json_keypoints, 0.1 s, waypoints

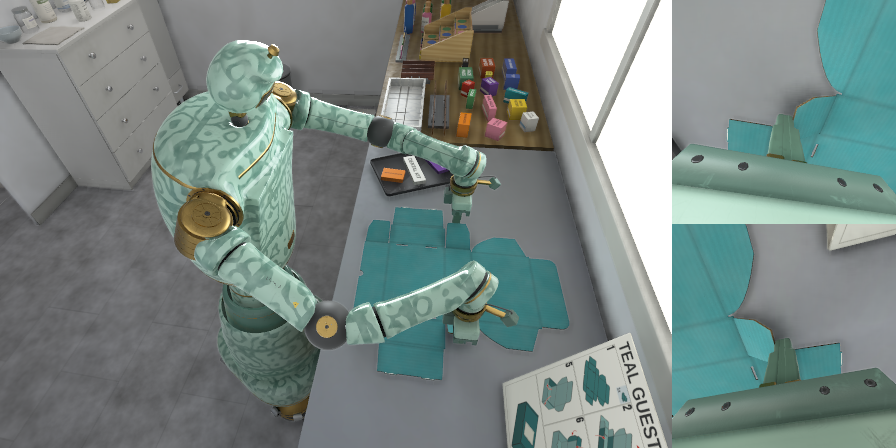R 626 -226 48, 1 2 -100, 4 -100 -2, 0. L 613 153 46, 0 0 -100, 4 -100 0, 0. Base. Camera 510 -737 927, -20 67 -72, 98 21 -7
{"right": {"points": [623.8, -228.4, 168.4, 625.1, -216.4, 48.6, 626.0, -236.4, 48.3]}, "left": {"points": [613.6, 153.1, 166.3, 613.8, 143.1, 46.3, 613.1, 163.1, 46.3]}, "base": [0.0, 0.0, 0.000]}

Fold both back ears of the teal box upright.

{"right": {"points": [622.6, -200.4, 185.5, 623.2, -187.8, 65.8, 624.4, -208.2, 65.4]}, "left": {"points": [613.7, 150.6, 165.8, 613.5, 140.6, 45.8, 612.6, 160.6, 45.8]}}
